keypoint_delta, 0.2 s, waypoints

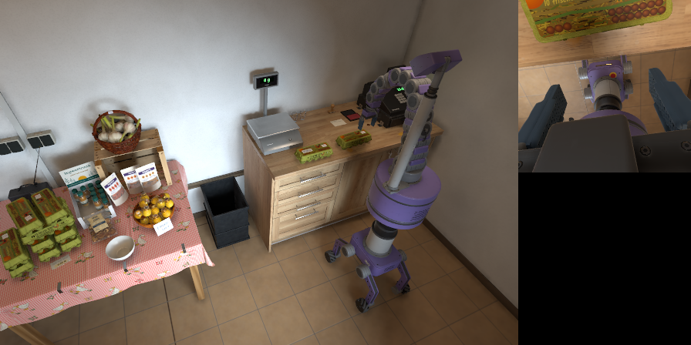R 707 1141 1687, -1 100 0, 91 0 42, 94. Base. Camera 1502, 0 68 73, 100 0 0

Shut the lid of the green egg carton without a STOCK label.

done
